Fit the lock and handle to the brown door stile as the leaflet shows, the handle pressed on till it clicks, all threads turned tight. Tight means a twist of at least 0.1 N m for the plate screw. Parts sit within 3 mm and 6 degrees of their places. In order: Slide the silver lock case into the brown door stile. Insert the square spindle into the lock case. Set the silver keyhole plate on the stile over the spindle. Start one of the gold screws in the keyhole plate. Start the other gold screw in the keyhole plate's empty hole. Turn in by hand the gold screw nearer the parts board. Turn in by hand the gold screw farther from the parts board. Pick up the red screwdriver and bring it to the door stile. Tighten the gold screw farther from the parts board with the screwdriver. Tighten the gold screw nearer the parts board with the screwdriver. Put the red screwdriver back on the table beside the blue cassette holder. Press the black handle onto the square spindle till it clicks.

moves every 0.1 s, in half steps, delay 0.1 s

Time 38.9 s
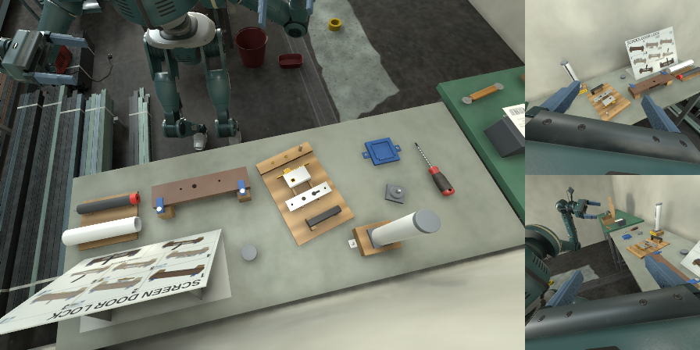C567 R386597369597523507507500400110e303639407 L509589389492530405410539520110e526643465

hold
B502502500
B506506501
B511513502
B517519503
B522524503
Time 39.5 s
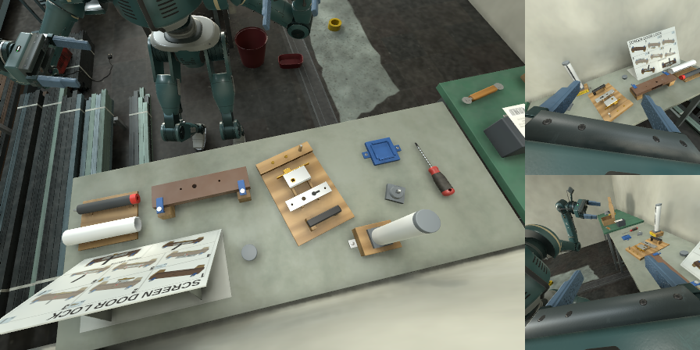C567 R392597365597523508508500400110e309639403 L515589386493530405410539519110e531643461

B527529503
B530532504
B531534505
B531535505
B531535504
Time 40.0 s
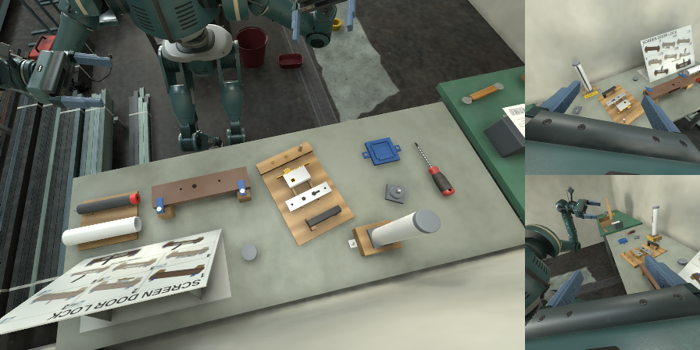C567 R411597349597523509509501400110e328639386 L534589372494530405410539518110e549643448

B530533504
B528530504
B524526504
B519521503
B514516502
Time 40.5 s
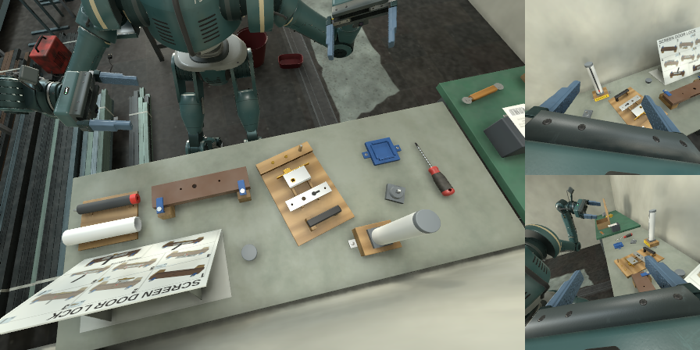C567 R430597335597523511511501401110e345639371 L551589360495530405409539517110e565643436

B509510501
hold
hold
hold
hold
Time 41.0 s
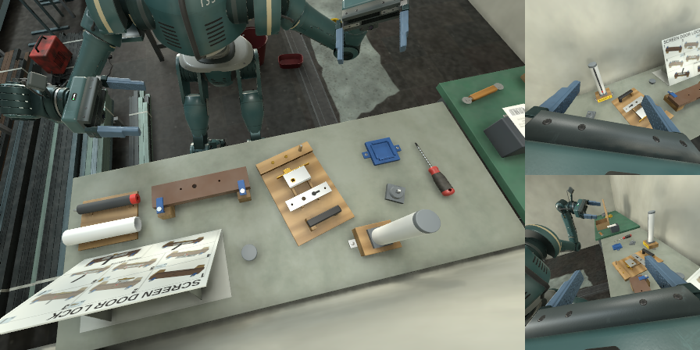C567 R432597333597523511511500401110e348639369 L554589358496530405409539516110e568643434

hold
hold
R497502500501502502460 L499504498501500502485
R476512497509506511460 L489522491505498503500
R452524494518514521460 L477546480512494508500
R433534489526524533460 L465568469522488516500
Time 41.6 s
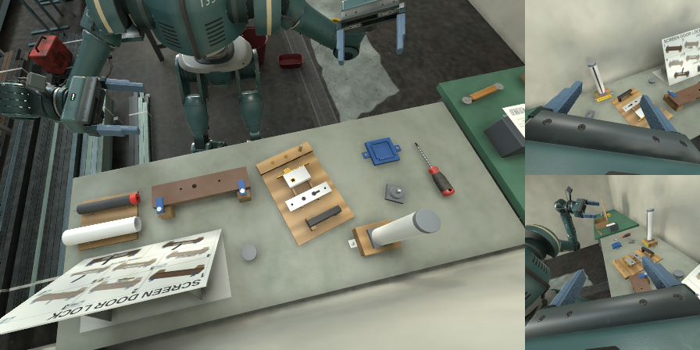C567 R429599333596528509507506400092e343637371 L553592357496533406408536516095e567644435

R423542490532532541468 L460586463530484519500
R421542489534538542500 L458594460535480522500
R423542487534542542500 L455598460539476524500
R426538487531546542500 L453600461542472524500
R431536491528548539500 L455596463541470523500
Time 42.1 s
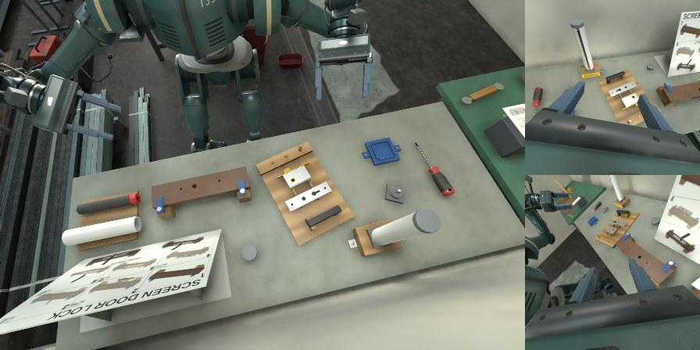C567 R408610329579561492467530410056e328624379 L541616346503560420401513507095e574631435

R447526493519540528500 L467572473530476516500
R464516494511528519500 L477548483519482510500
R473512497509522513500 L484536485515486508500
R473512497508520512500 L487534488515486508500e495330478
R470514496509520513500 L485534486515486508500
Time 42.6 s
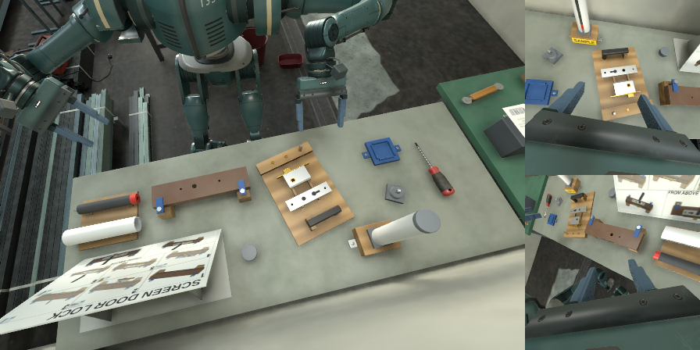C567 R397616328559578481436532430056e324618383 L534633340509578437401502488095e580592429

R464516494509528516500 L477546483521482509500
R454522492510538521500 L471562475525476510500
R442526491511546525500 L464572470526474509500
R431528491508554528500 L460578469526474509500
R423530490505560527500 L460578469525474508500
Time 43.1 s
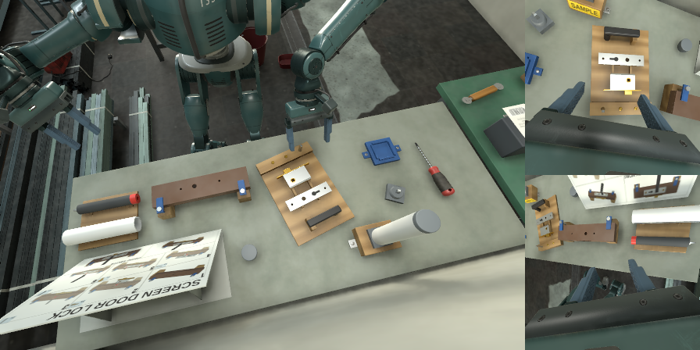C567 R384621326535589472411522460056e321614387 L527649334513590458405499468095e566566401

R417532492502560527500 L467566473518480506500
R417532492498554525500 L476546481511486504500
R428526493496544520500 L488524489
R445520495496532514500
R472512498498516507500
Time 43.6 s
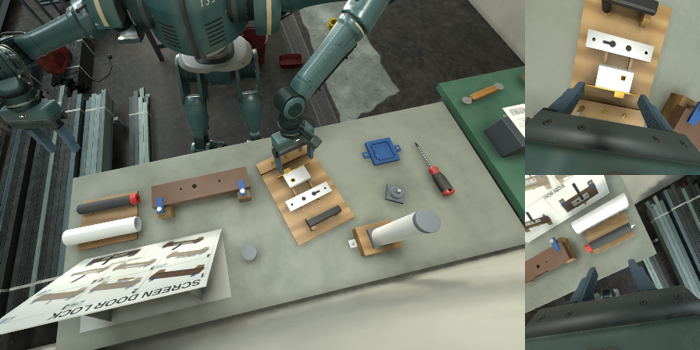C567 R365629324502593463400503504056e317612393 L520662328514595471411500455095e557567386

hold
R500500500 L500500500502500499500
hold
L500500500500500500500
L500504500
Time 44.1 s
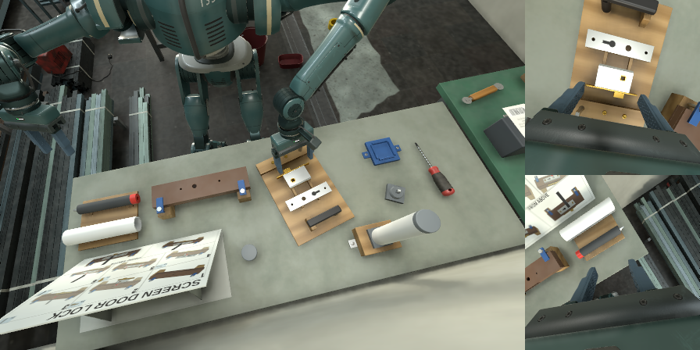C567 R361630323496593462401500511056e317611394 L520662328515595471411500455095e557567386

L500520494
L502540490
L504550486
L505550488
L504538489
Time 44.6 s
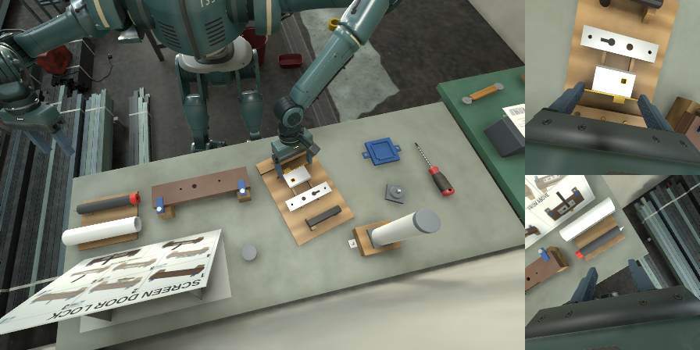C567 R361630323496593462401500511056e317611394 L520670326515595471411500455095e555572381

L503526492
L502512496
hold
hold
L501500502500500500460
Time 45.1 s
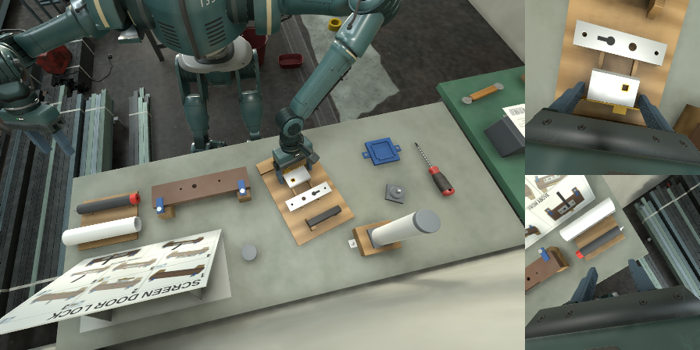C567 R361630323496593462401500511056e317611394 L521675324514595471411500455095e554574379

L500500500500500500460
L500500500500500500460
L500500500500500500460
L500500500500500500490
L500500500500500500490
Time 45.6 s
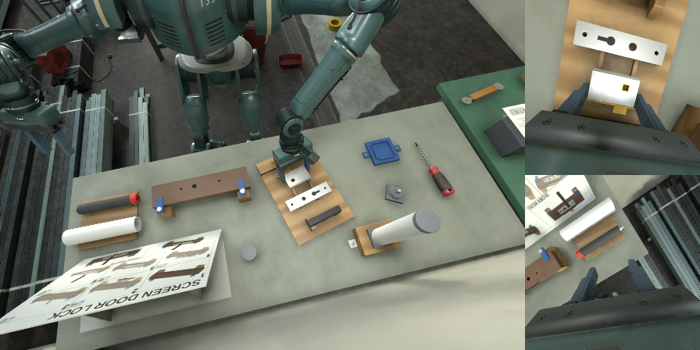C567 R361630323496593463401500511056e317611394 L521675324514595471411500455078e554574379

L500500500500500500490
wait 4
L501472502
L505444503498500501500
L519426516497500505500
L537422534496500511500
L552430548495500515500
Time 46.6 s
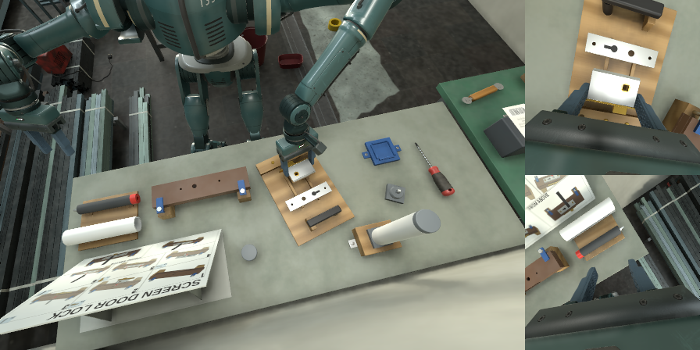C567 R361630323496593463401500511056e317611394 L524663327512595470411497455078e558569386

L560446557495498515500e581540636
L557464557496498514500e570572627
L550474552496500511500e555592616
L545482549497500508500e541628602
L531502545497500505500
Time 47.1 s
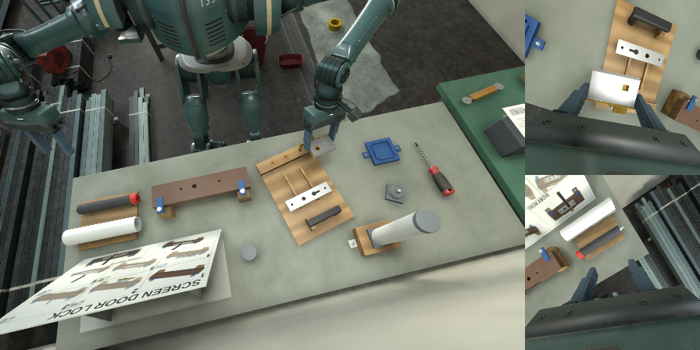C567 R361630323496593462401500511056e317611394 L539651343499594465412482456078e579590425

L518518540498502504500e500682558
L517524541500502503500e481652548
L504526541e476606539
L464526531500500497500e489542512
L433520518500502494500
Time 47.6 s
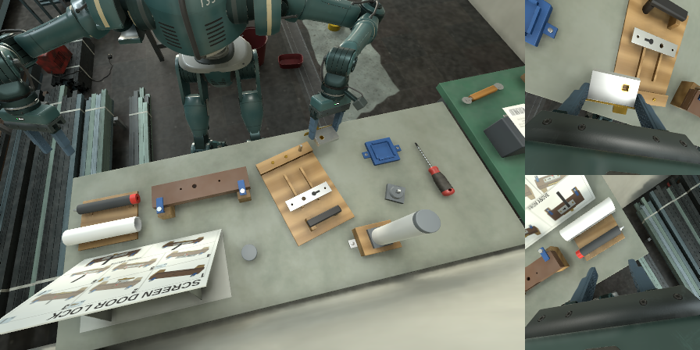C567 R361630323496593462401500511056e317611394 L539657353496593464412480457078e577624436

L437512507502504496500
L453504501e511456464
L465500499500502500500e498506467
L466500497e487546466
L461500497500502497500e482560458
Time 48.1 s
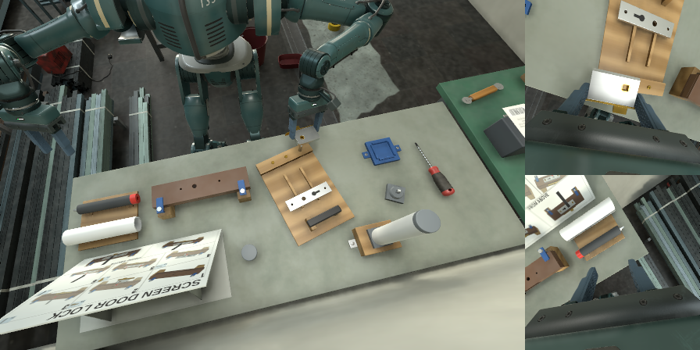C567 R361630323496593463401500511056e317611394 L526658353498594465410482459078e578620427

L438500495502504496500
L413500494502506493500
L398500492501508492500e438566379
L396498492501510492500e440524375
L397500488502510493500e435502379
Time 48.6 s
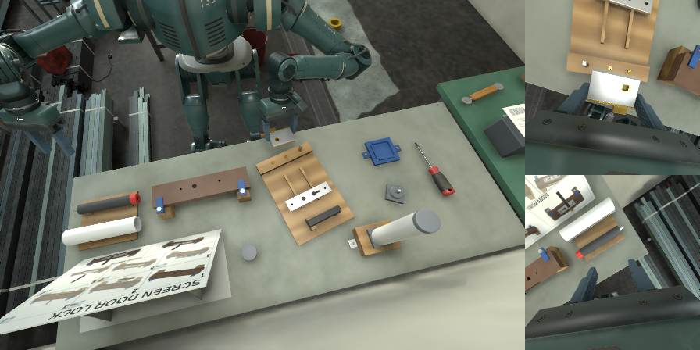C567 R361630323496593463401500511056e317611394 L503659352502594466407489464078e564638400

L398504485502508493500e432490384
L399506481502508493500e424476391
L400508476502510493500e424464399
L403510470502510493500e420456410
L403512464503508495500e418450420
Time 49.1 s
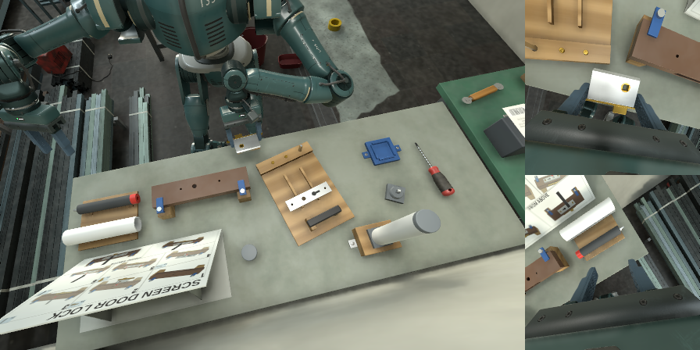C567 R361630323496593463401500511056e317611394 L476661346507594468404497472078e544631371

L406512462502506496500e421440430
L405514460502506499500e419436440
L407514459500506500500e417460456
L409514459500506500500e416486470
L420512466500504503500
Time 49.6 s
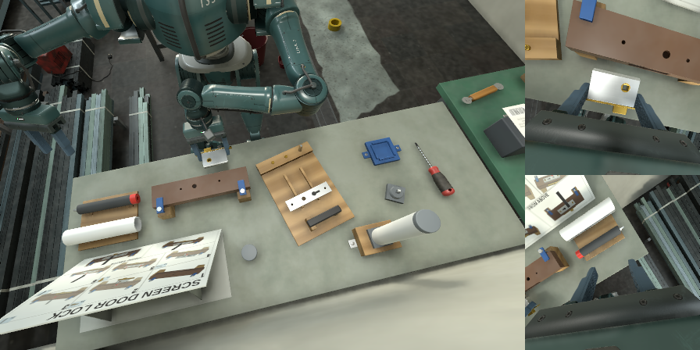C567 R361630323496593463401500511056e317612394 L451665335509594468403501477078e521619356

L437508473500502503500
L463506484
hold
hold
hold
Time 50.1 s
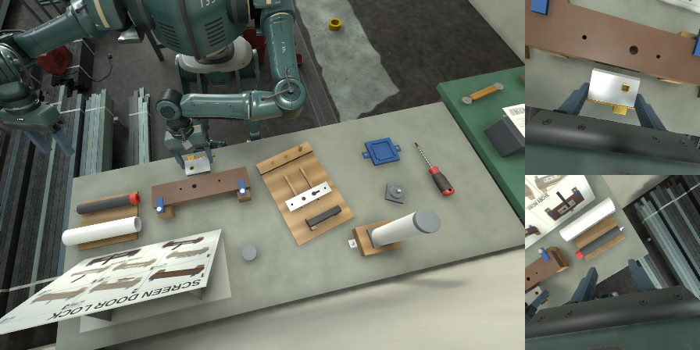C567 R361630323496593462401500511056e317611394 L442666331507594468403500477078e513619355

hold
L500502497
L503506495501500502500
L502508493
L502506493501500502500
L503504492
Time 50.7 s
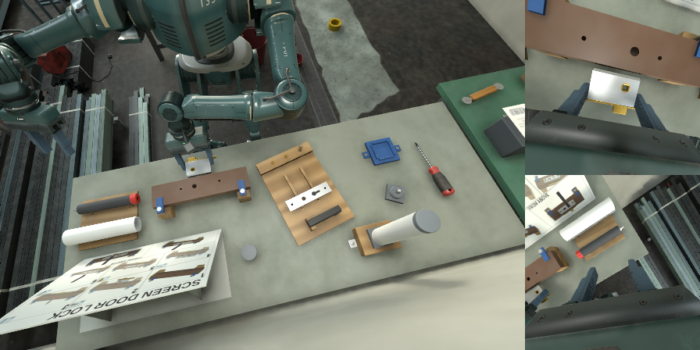C567 R361630323496593463401500511056e317611394 L443667330507595469403499478078e513620355

L503502492
L502500490
L502498490
L502498490
L502498490
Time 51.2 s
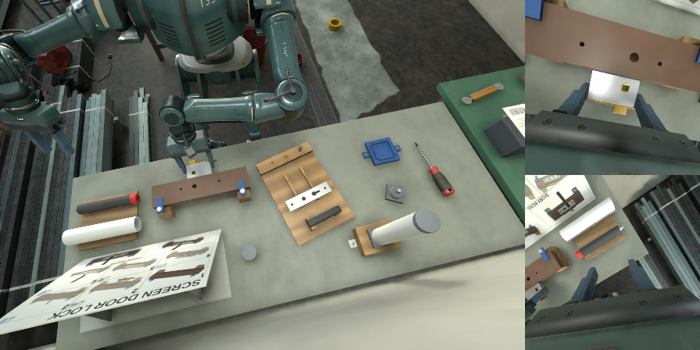C567 R361630323496593463401500511056e317611394 L443668327506595469403499478078e514620355

L502498487
L502498487
L502498490
L502498490
L504498489
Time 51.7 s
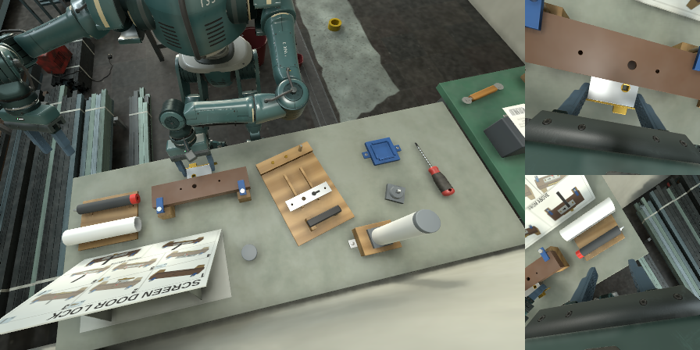C567 R361630323496593463401500511056e317611394 L444668325506595469403499478078e514620355

L504498489
L502498493
hold
hold
L500498500500500500514
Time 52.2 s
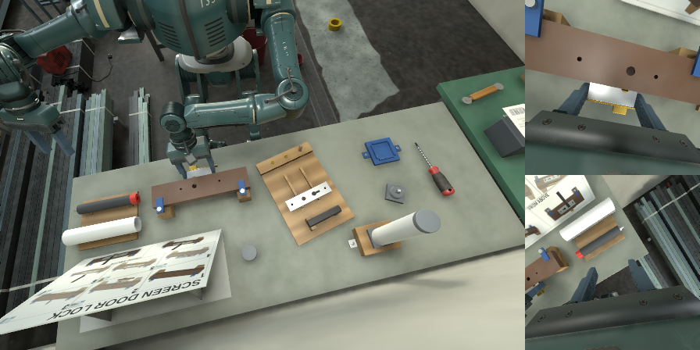C567 R361630323496593463401500511056e317611394 L444668323506595469403499478078e514619355

hold
hold
L498498501
L498492501
L498486501
